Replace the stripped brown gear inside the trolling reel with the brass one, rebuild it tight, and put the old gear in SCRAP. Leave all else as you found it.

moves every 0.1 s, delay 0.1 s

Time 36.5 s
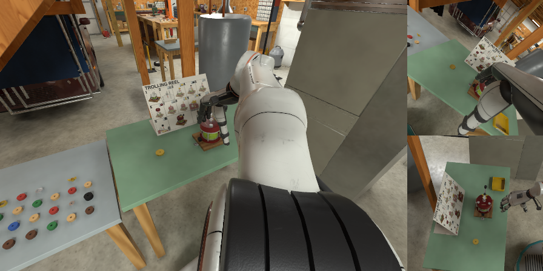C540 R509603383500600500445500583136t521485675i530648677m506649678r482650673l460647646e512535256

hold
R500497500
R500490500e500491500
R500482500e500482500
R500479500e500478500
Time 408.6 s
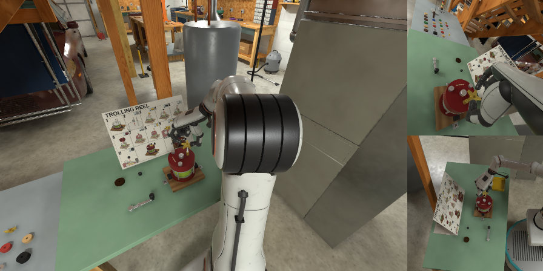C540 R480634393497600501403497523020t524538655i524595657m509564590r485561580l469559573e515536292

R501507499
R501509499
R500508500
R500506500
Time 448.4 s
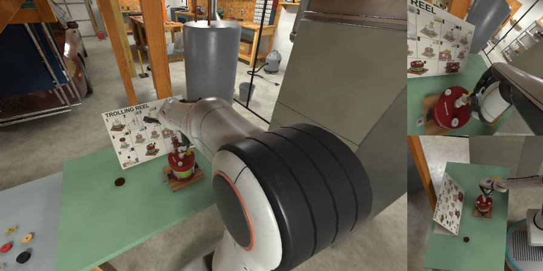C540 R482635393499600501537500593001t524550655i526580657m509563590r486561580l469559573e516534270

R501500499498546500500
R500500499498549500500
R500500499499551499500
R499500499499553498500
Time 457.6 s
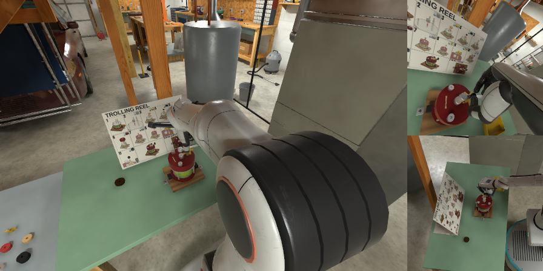C540 R482635393501600501506499600001t524550655i526582656m509562605r486557594l469555585e517534267

Ri500495500
R501500500500503500500t500501499i500499499
R500501498499513500500t501505498i501497497m500500498r500500498l501500498
R500501498499523500500m500500496r500500496l501501496
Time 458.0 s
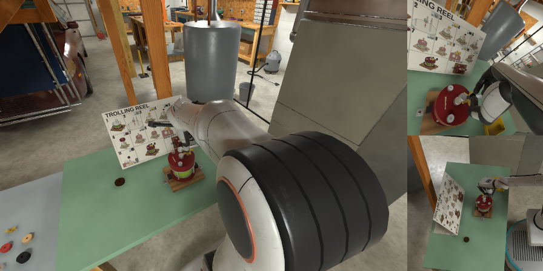C540 R482635393500600501510499600000t524549655i526580657m509562605r486557594l469555585e517534267

R501500499498534501500t501505499i501495498m500500495r500500496
R501500499498540501500m500500495r500500496l501501496
R500500499498544500500t501506498i501494498m500500496r500500496l500501497
R500500499498548500500t501507497i501494497m500500496r500500496l500501497
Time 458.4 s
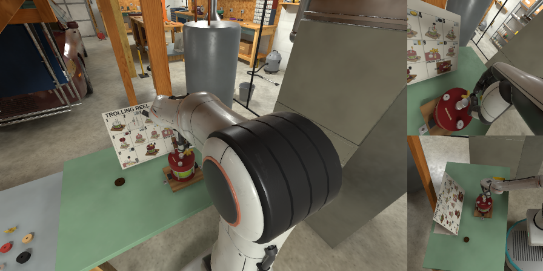C540 R482635392497600499559502581000t524549655i526580657m509562599r486557588l470557580e514534275

R499500499498550499500t502508496i501493497m500500496r500501496l500501497
R499500500499552499500t502509496m500500496l500501497
R498501500499554498500t502510495i501493496m500501496r499501497l500501497
R498501500498555497500
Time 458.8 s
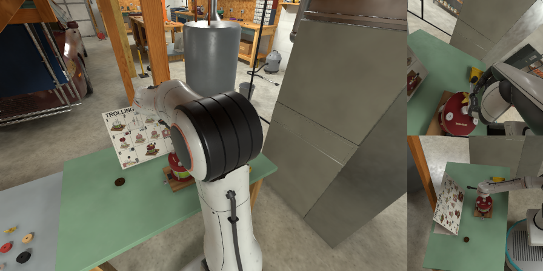C540 R482635392497600502599502516000t523549656i526579657m509562594r486558584l469558576e504537292

R498501501497556497500t503511495i501492496m500501497r500501497l500501498
R498501502497555498500
R499501502498556498500m500501498r500502498l500501498
R500501502498556499500
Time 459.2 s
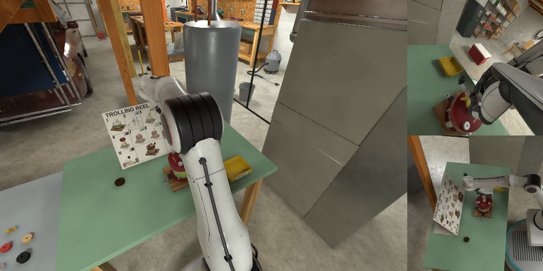C540 R481635391503600500577498436000t523550655i526580657m509563590r486559581l469559573e494548314

R500501502498553500500
R501501502498548501500r499501499
R502501502499543502500
R502501501500538502500
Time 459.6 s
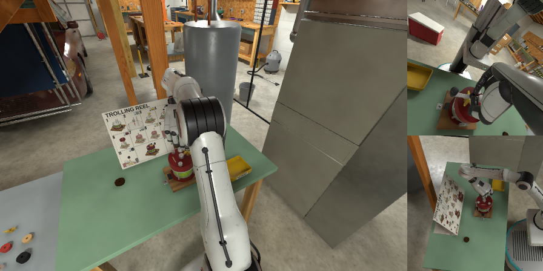C540 R481635392502600496510496401001t524550655i526580657m509564589r486560580l468560572e498556328

R502501500500530501500
R502500500500517501500
hold
hold
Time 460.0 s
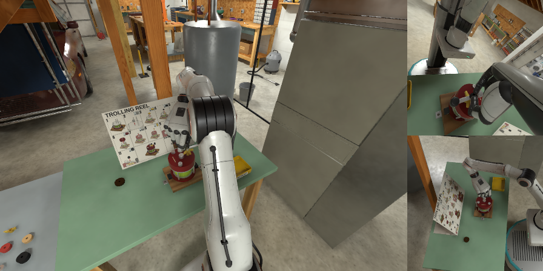C540 R480635392501600495473495404001t524550655i526580658m509564589r485561579l468560572e504555328

Rt503509496
R502500499501500501500t501504498i501496498
R502499499501498501500t500499500i500501500
R502497499500487501500
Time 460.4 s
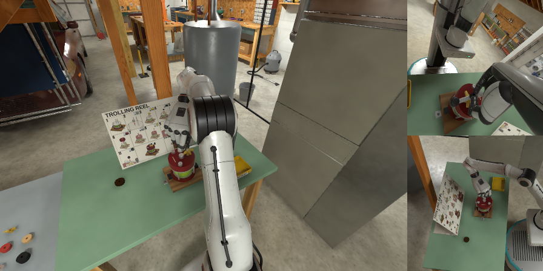C540 R480635392500600496474496404001t524550655i526580658m509564589r485561579l468560572e504555328

R502494499500475500500t500498500i500502500
R500493498500467500500t500497500i500502500
R500492498500463500500t500496500i499506500m500498506r500497504l500500503
R500494498501455499500t500498500i499505499m500497510r500497509l501497507
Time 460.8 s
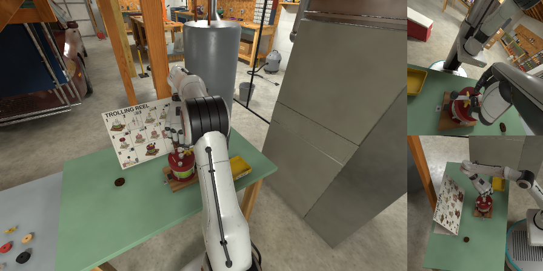C540 R481633392500600496513496401005t524547655i526583658m509564590r485560580l468560572e500556328

R500497497501448499500t501500500m500498511r501497509l501496509
R501499497501444499500m500500504r500500503l501498504
R502499498501443500500m500500503r500500503l501500502
R502498498501443501500m500500503r500500503l501500502
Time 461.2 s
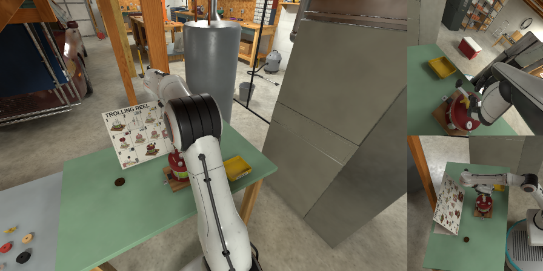C540 R482632392502600498579498439007t524546655i525587657m509561600r486557588l469556580e495550318

R503498499502445501500
R502498500501447502500m500501503r500500503l500500502
R502498500501447501500r500500503l500500502
R501498500501449501500m500501502
